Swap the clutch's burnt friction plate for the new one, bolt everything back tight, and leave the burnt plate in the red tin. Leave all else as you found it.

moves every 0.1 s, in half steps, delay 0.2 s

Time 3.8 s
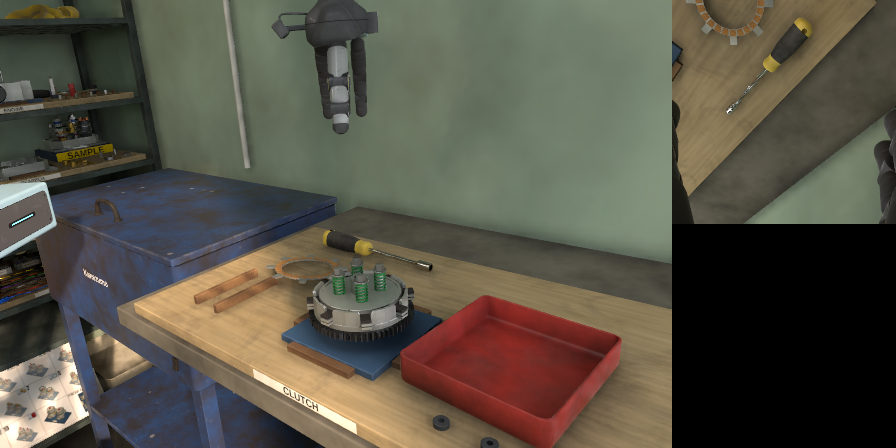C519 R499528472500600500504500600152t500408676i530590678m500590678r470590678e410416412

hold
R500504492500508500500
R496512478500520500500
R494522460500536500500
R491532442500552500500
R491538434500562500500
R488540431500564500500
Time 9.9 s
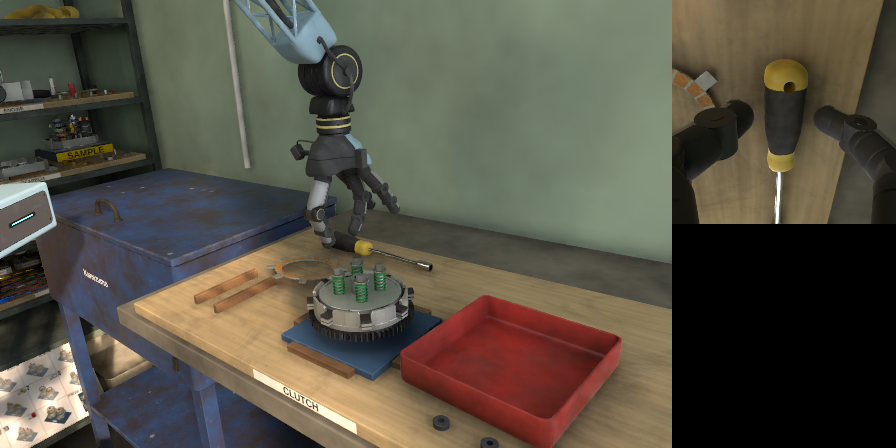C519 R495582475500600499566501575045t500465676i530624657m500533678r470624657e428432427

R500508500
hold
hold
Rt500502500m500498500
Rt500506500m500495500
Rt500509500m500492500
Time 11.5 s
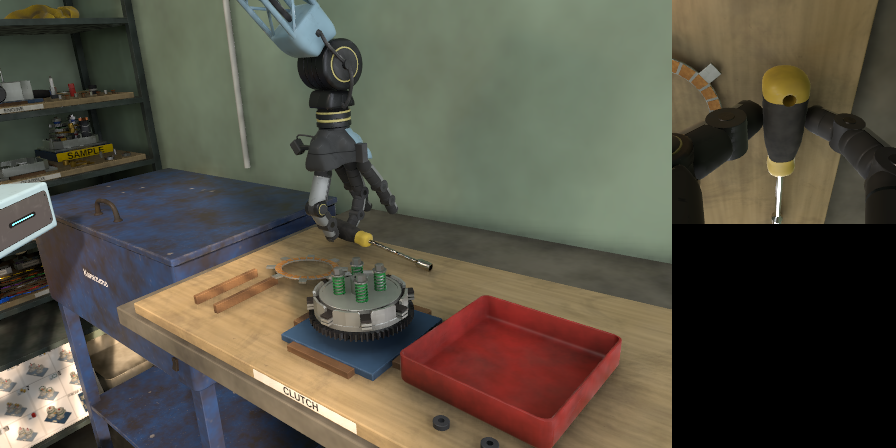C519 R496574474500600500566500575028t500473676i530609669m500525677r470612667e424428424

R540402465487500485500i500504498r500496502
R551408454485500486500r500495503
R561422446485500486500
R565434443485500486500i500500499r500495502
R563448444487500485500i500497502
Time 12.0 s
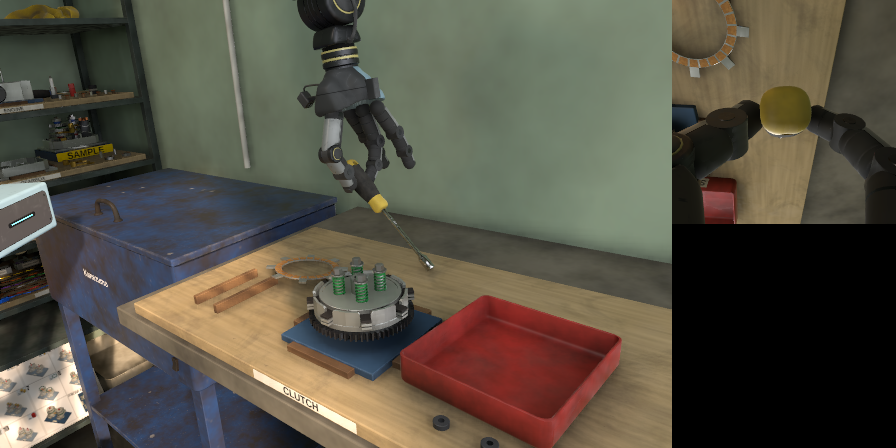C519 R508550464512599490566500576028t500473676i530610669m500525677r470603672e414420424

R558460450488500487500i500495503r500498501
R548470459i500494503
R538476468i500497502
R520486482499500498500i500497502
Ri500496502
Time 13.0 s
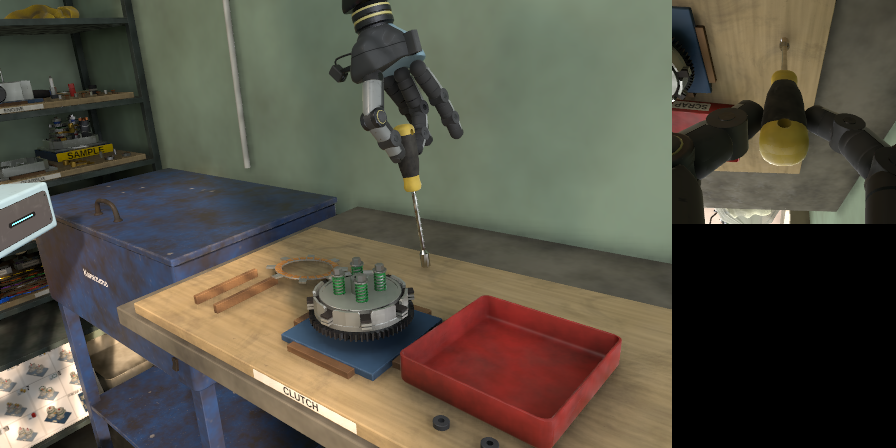C519 R523539451521596482565500576028t500473676i530601673m500525678r470600674e414420422

R497488490500524500500t500513496i500501500m500481494r500501499
R494482481501546502500t500514495i500497501m500479493r500498501
R493478471501566502500t500515495m500479492r500496502
R492478467502578501500i500496502m500479492r500495502
R492478465502582501500i500497502e514510504
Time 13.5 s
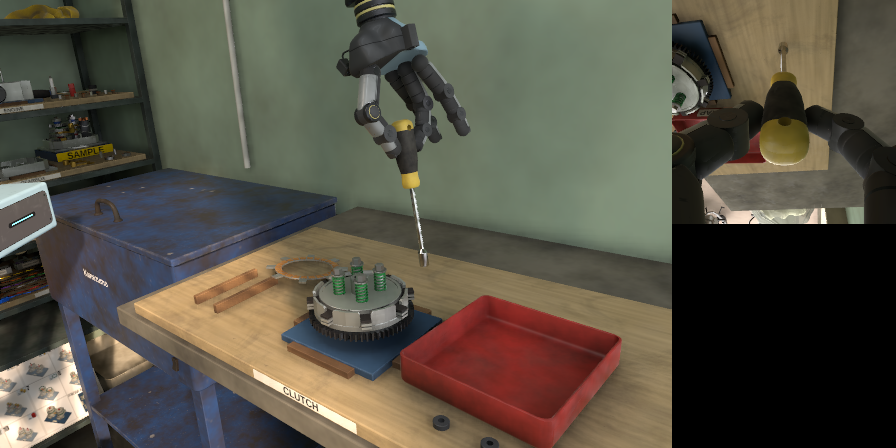C519 R522536447514597478585500553026t500474676i530598674m500524678r470599674e414420425

R491476463502582501500e515510500
R493478460502584501500e513510500
R491478463504584499500
R491478463504584499500
R490478459504582499500
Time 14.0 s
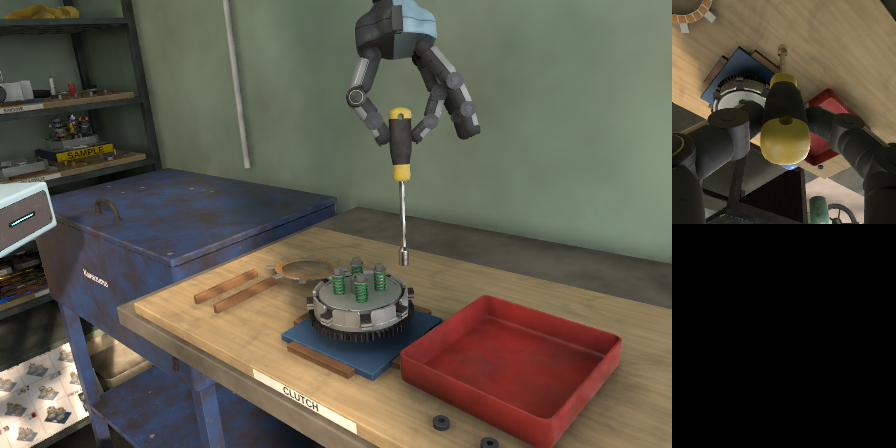C519 R519530438496597477598500480026t500475676i530595676m500524678r470595676e417422425

R490478459504582499500
R489478462502584499500
R491476461501584498500
R491478461501582498500
R488476460501582498500
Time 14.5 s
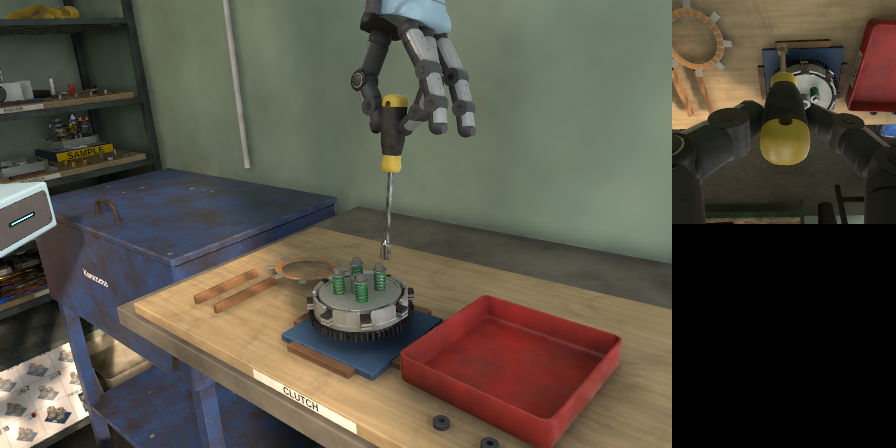C519 R516525428484598488558500418026t500475676i530595676m500524678r470595676e418422423

R488478460501582498500
R488478460501584496500
R488476460501584496500
R486476460499582496500
R489478462499582496500
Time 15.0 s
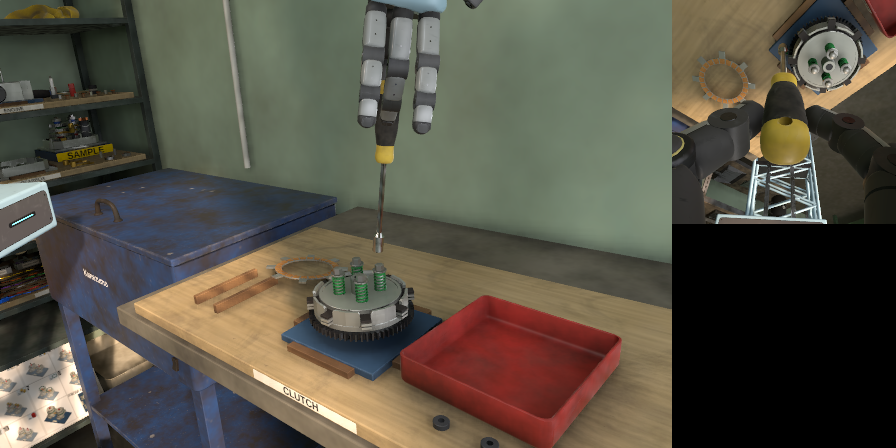C519 R513519418484599502486500401026t500475676i530595676m500524678r470595676e414419420

R489478462499582496500
R487478462499582498500
R487482462498582499500
R487488464496582499500
R487494464495582497500
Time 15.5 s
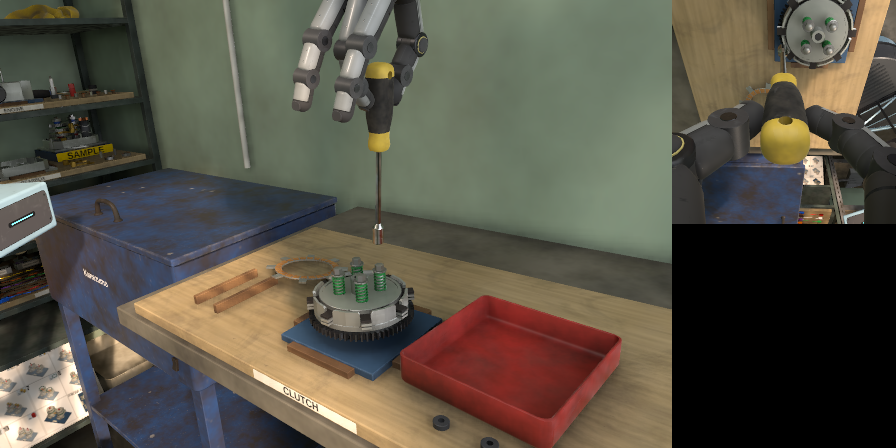C519 R510514408491599511422500437026t500475676i530595676m500524678r470595676e407414419

R488496466495572497500
R490498474498556499500
R494498485498536501500
hold
R500500500
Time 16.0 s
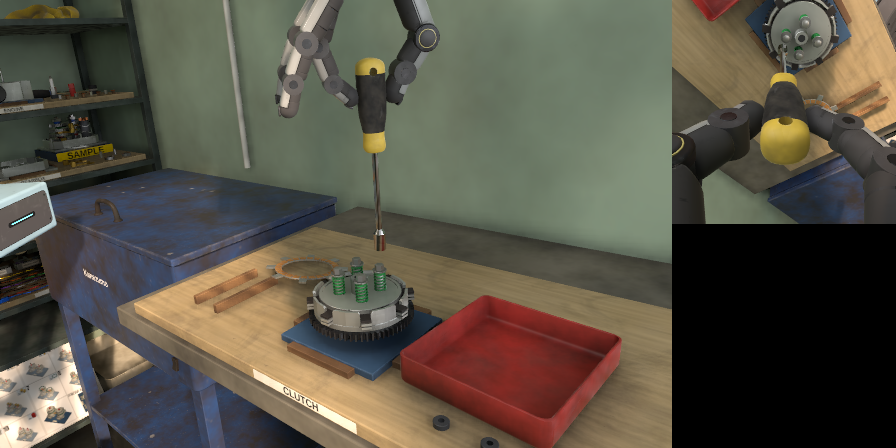C519 R508513401499599511401500489026t500475676i530595676m500524678r470595676e401411420

R501500498500500500500
hold
hold
hold
R499506504494500500500
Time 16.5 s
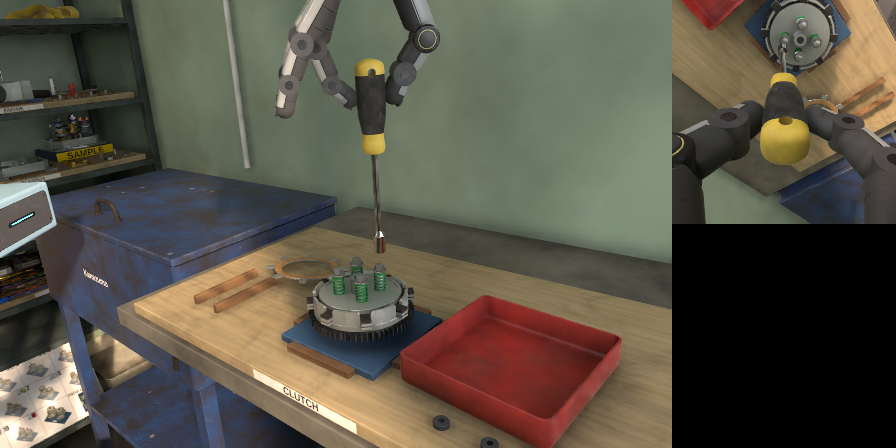C519 R508513401499599511400500491026t500475676i530595676m500524678r470595676e401411420

R500512506490500501500
R500512506
R501510502496494501500
R499508498498466501500
R500506500500434500500
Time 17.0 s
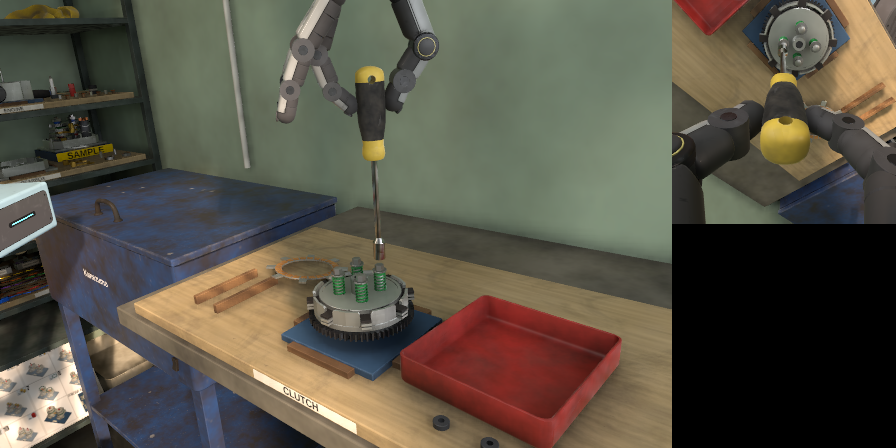C519 R508516401498600506401499490026t500475676i530595676m500524678r470595676e402412422

R500504500500416500500
R499502498500414500500
R501500502500414500500
R501500502500414500500
R500500500500414500500
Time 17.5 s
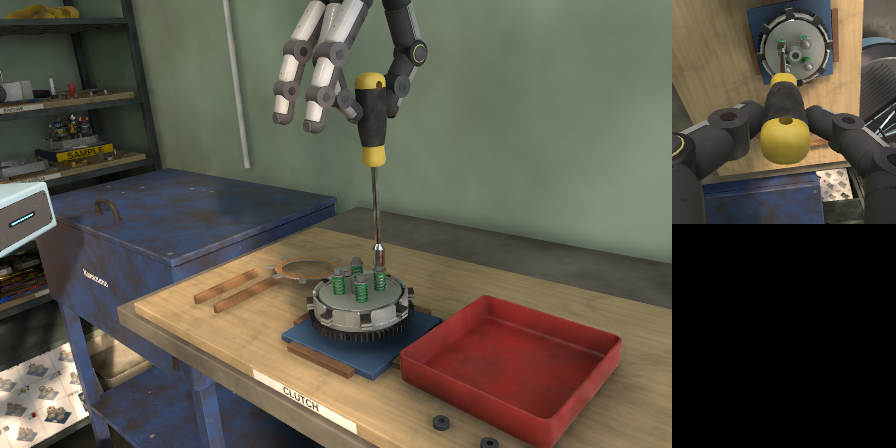C519 R508517401495600503430499429026t500475676i530595676m500524678r470595676e403412418

R500500500500422500500
R500502500500466500500
R500502500500510500500
R498502501500522500500
R498502501
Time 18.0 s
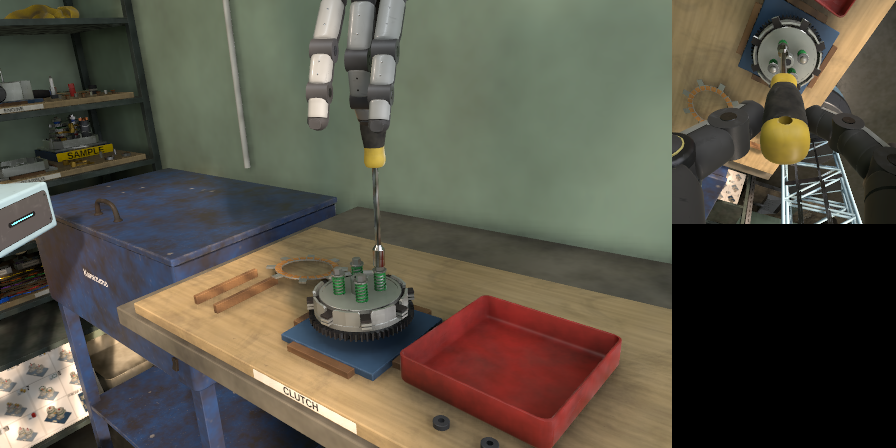C519 R508517401494600501467499406026t500475676i530595676m500524678r470595676e404412416

hold
hold
R500502500501462498500
R500504500501424496500
R499502498501406496500
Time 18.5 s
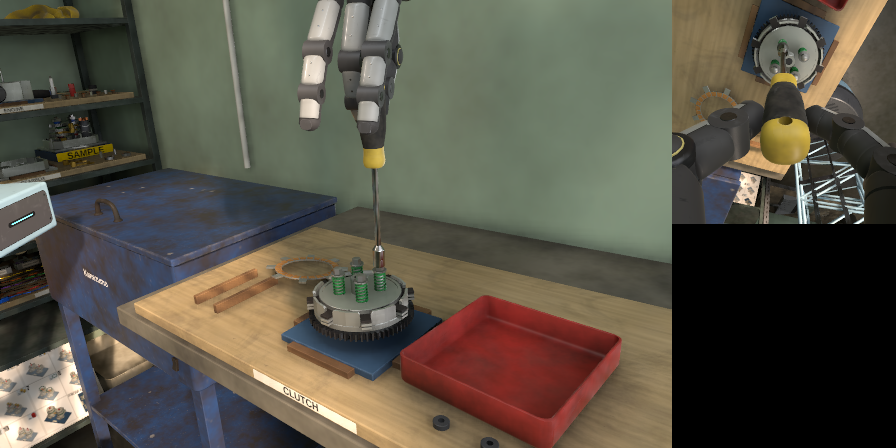C519 R508518402495600501471499404026t500475676i530595676m500524678r470595676e403412416

R500502500501406496500
R502502499501408496500
R500502500503410497500
R500502500503412497500
R500502500504410499500
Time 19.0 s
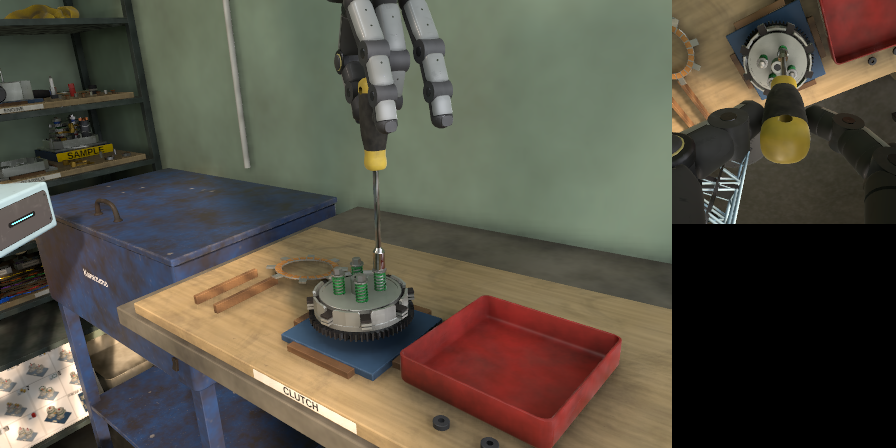C519 R508518401499600499552500415026t500475676i530595676m500524678r470595676e401410411

R500502500502408499500
R500502500500408500500
R501500502500408500500
R501500502500408500500
R500500500502408501500
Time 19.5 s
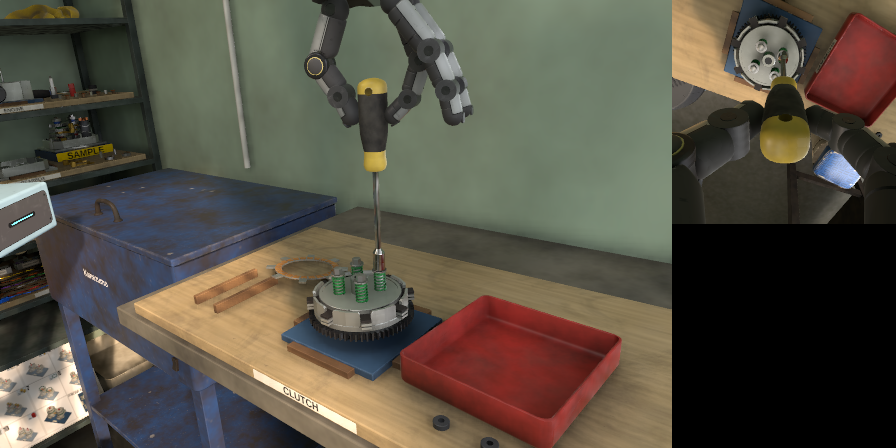C519 R508518401500600499598500480026t500475676i530595676m500524678r470595676e400410405

R500500500501410502500
R500500500500410500500
R499500502500408500500
R498500501500406500500
R500500500500408500500
